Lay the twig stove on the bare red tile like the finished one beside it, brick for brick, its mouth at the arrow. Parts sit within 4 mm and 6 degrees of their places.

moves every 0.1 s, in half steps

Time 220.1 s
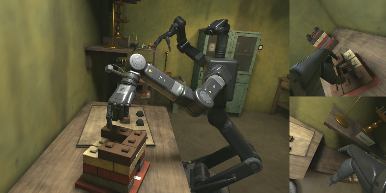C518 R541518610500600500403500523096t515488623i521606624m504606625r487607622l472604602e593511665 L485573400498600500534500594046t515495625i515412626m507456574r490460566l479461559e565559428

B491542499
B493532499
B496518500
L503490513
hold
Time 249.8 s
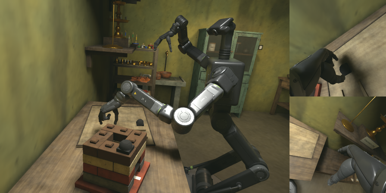C518 R541518596500600500403500524096t515488623i521606624m504606625r487607622l472604602e593511651 L465610475501600500599499511038t515490624i515417625m506457574r490460566l479461560e554582437

hold
hold
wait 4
L502496499
hold
hold
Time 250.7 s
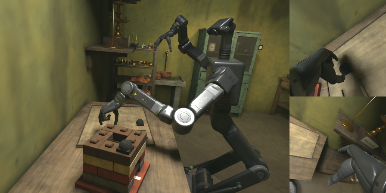C518 R541518596500600500403500524096t515488623i521606624m504606625r487607622l472604602e593511651 L465610474501600500599499511038t515490624i515417625m506457574r490460566l479461560e554583437

hold
L501514496500508502500
L499532494500514502500
L501544494500512502500
L502542499
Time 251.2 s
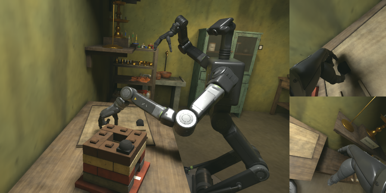C518 R541518596500600500403500524096t515488623i521606624m504606625r487607622l472604602e593511651 L465617473500600500600500504038t515490624i515417625m506457574r490460566l479461560e556584435

L502534500
L501524502
L502514500
L502506500
hold
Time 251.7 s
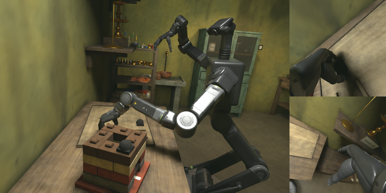C518 R541518596500600500403500524096t515488623i521606624m504606625r487607622l472604602e593511651 L465622473500600500600500504038t515490624i515417625m506457574r490460566l479461560e558586436

hold
L502498500t500497500i500503500
Lt500492500i500508500
L502500500t500488500i500512500
Lt500493500i500507500
Lt501483497i502517497m500500499r500500499l500500499
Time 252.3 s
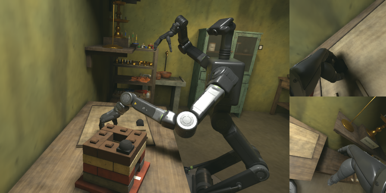C518 R541518596500600500403500524096t515488623i521606624m504606625r487607622l472604602e593511651 L465622473499600500600501504026t515482624i515425626m506457574r490460566l479461560e558586436

L504498501t503467490i505533489m500500497r500500497l500500497
Lt505456482i507544480m500500497
L502492500m500500497r500500497l501500497
L502482500t506456481i504545478m500500497r500500497
L500468500t505459483i506542481m500500497l501499498
